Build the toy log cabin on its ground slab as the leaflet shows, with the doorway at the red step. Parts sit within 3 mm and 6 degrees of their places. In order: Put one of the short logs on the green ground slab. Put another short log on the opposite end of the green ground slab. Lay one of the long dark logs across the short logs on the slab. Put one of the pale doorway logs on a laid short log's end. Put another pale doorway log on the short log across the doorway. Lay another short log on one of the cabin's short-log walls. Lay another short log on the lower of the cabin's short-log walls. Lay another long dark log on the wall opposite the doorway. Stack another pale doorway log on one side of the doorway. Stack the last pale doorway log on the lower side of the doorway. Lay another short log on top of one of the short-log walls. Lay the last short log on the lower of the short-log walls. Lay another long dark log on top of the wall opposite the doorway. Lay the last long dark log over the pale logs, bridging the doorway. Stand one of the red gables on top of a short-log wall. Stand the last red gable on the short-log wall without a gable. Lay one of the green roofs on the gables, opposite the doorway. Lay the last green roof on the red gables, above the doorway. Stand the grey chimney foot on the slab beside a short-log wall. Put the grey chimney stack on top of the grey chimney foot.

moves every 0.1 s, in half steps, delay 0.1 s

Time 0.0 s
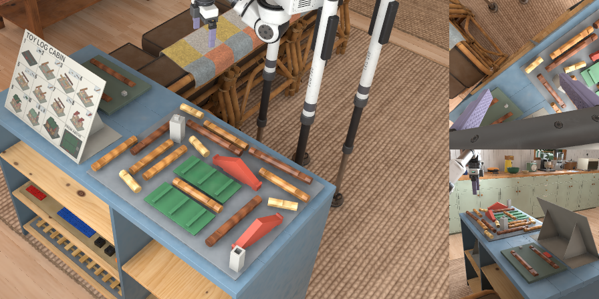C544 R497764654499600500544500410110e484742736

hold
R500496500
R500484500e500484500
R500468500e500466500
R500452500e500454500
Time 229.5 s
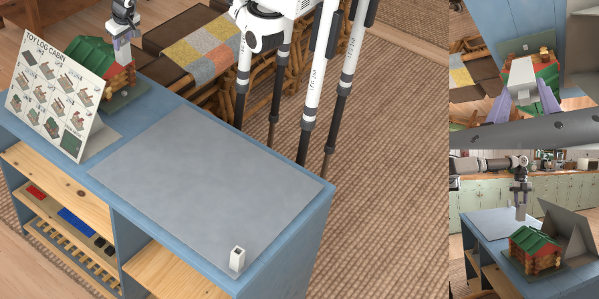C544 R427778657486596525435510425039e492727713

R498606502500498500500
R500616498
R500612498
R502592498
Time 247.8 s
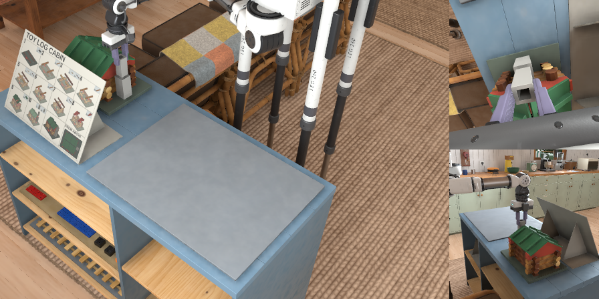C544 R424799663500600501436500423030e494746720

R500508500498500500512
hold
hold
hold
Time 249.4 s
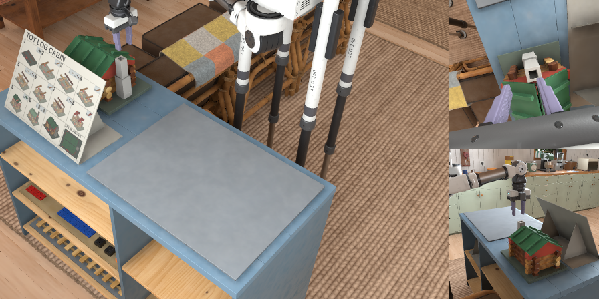C544 R428783668500600500436500423047e498747722

R523468528
R510488512
R503498505500500500500
R500500500
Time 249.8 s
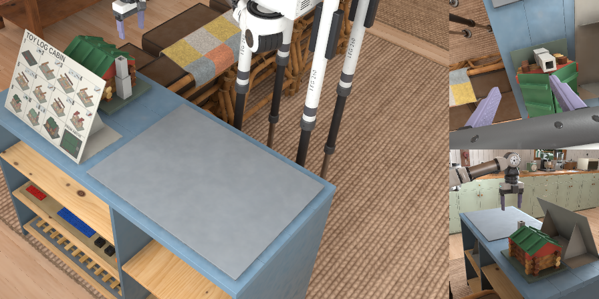C544 R434775674500600500436500423080e504744726

hold
hold
hold
hold
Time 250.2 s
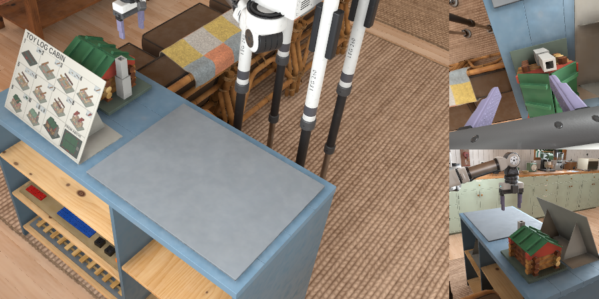C544 R434775674500600500436500423080e504744726

hold
hold
hold
hold
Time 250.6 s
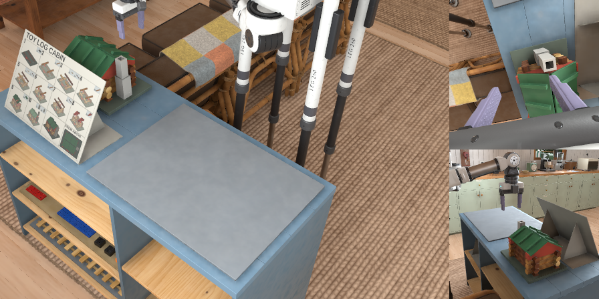C544 R434775674500600500436500423080e504744726

done
